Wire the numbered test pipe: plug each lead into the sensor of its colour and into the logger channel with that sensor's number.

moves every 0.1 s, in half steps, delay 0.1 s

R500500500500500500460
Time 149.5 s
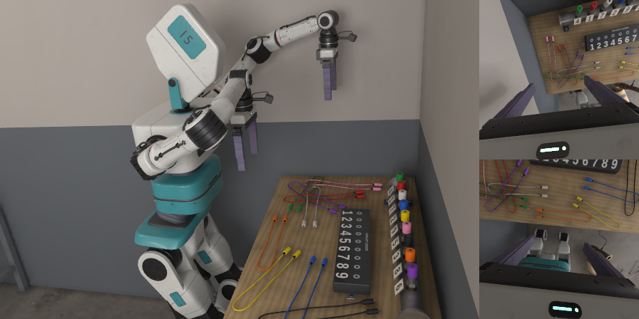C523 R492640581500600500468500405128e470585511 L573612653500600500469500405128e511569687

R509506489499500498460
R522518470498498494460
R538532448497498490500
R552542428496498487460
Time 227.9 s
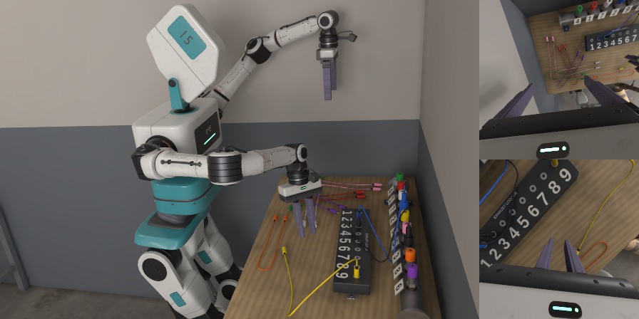C523 R531695553505599487405501469027e478611508 L574612653500600500469500405128e511569687

R450504613554536512500e484530478
R452506612553536508500
R455506613554534504500
R459508612554534499500
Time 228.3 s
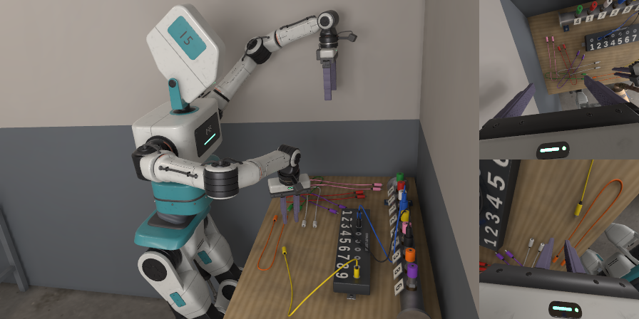C523 R520696578499597526400500495027e475618504 L574612653500600500469500405128e511569687

R462510609554534497500
R466512597549532495500
R472516583542528493500
R479526559534520493500
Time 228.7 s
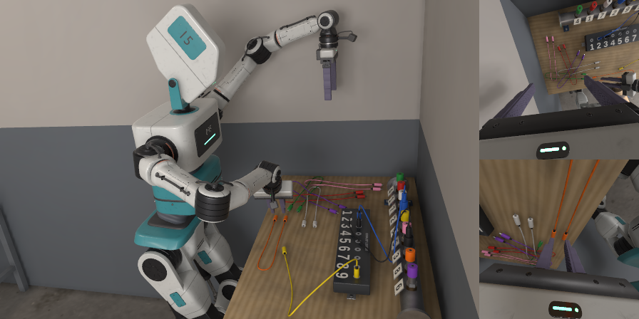C523 R513698600512581558402500520027e468630498 L573612653500600500469500405128e511569687

R488530535525514494500
R495522516513508496500
hold
hold
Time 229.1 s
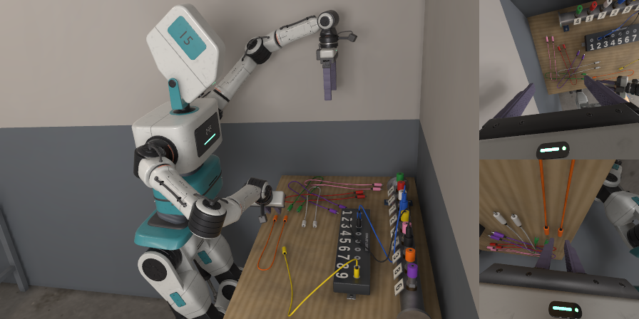C523 R510703607520571568404500529027e464640496 L573612653500600500469500405128e511569687

R500500500
R500502500
R500516500500498500500
R500532500500496500500
R500534500500496500500
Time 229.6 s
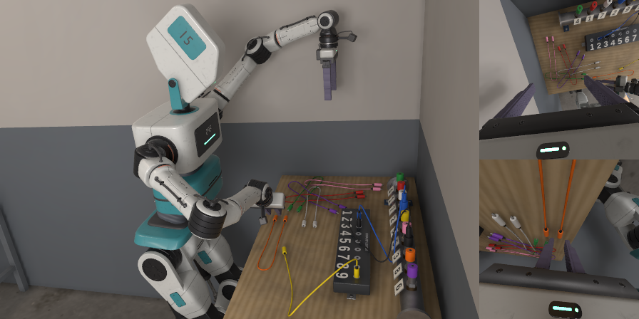C523 R510706607520571568404500528027e463641496 L573612653500600500469500405128e511569687

R500528500e504504505
R498518501e501504504
R500510500e501504504
R499506498
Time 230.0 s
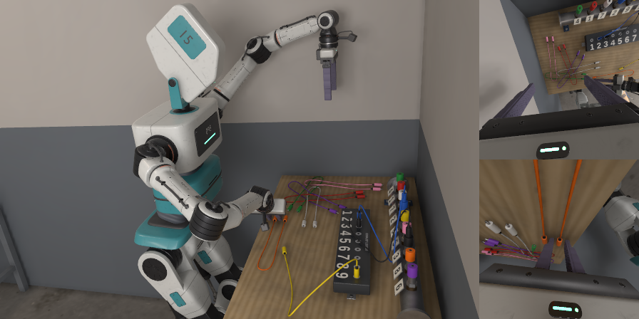C523 R510711608519571568404500526027e464643497 L573612653500600500469500405128e511569687

hold
hold
R501504497500500500473
hold
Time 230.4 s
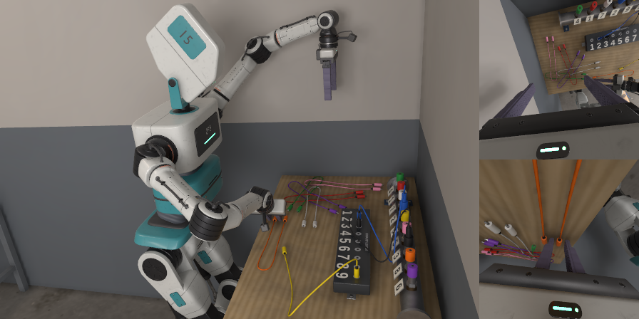C523 R510711608519570569404500526028e464643497 L573612653500600500469500405128e511569687

hold
hold
hold
R500504500
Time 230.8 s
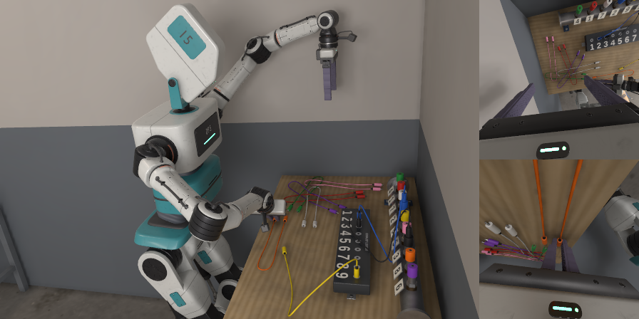C523 R510711607519570569403500526013e463643497 L573612653500600500469500405128e511569687

hold
hold
R501486497
R503468495496500501500
R509458482492496502500
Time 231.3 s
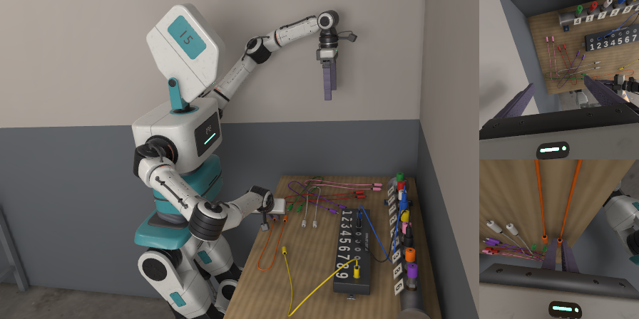C523 R510709607519571568404500526012e463642497 L574612653500600500469500405128e511569687

R515458468484490503500
R522464451475484506500
R528470436466478507500
R535476419459472505500
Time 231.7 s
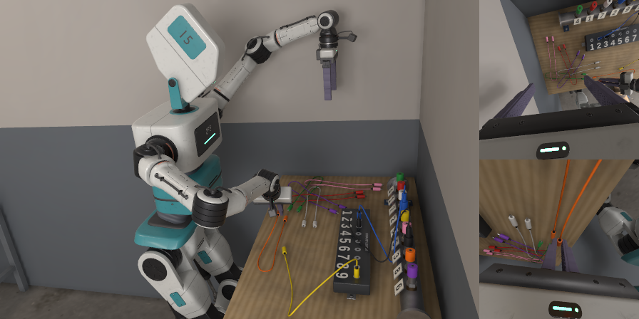C523 R514700598511581558402500518012e466633497 L573612653500600500469500405128e511569687

R544482402453470503500
R548486396450468502500
R550492394447468498500
R553496392448468494500
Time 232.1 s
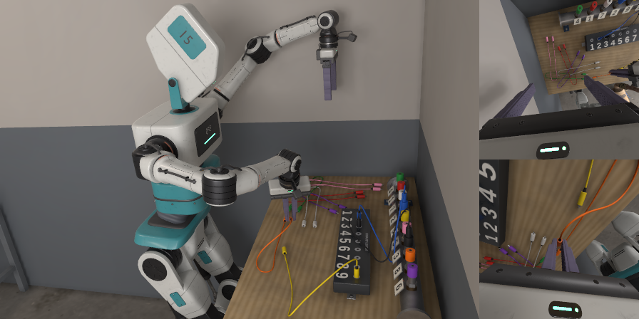C523 R524696577499596528400500494012e474622502 L574612653500600500469500405128e511569687

R555496392449468491500e526456536
R557496391450468487500
R561496390449468485500
R562498394450468483500
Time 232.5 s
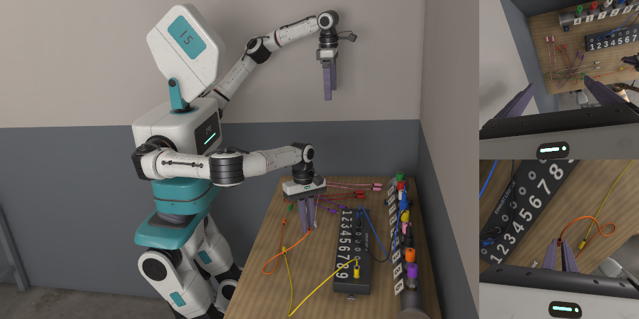C523 R536695554503599491405500469012e479613509 L574612653500600500469500405128e511569687

R565496397453468477500
R568498398454468475500
R570498404458468474500
R564502418464472474500
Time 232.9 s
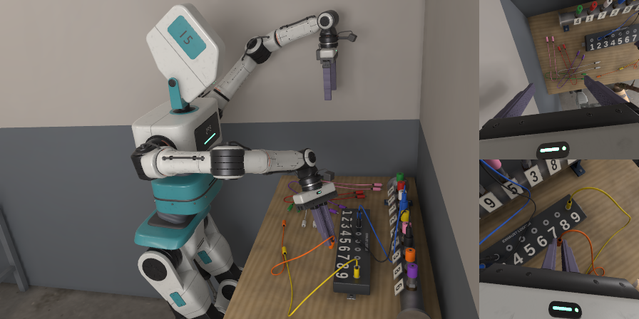C523 R550694531525588460415500447012e480609512 L573612653500600500469500405128e511569687

R554504434469476476500
R543506450477480482500
R533506466485486486500
R520504483
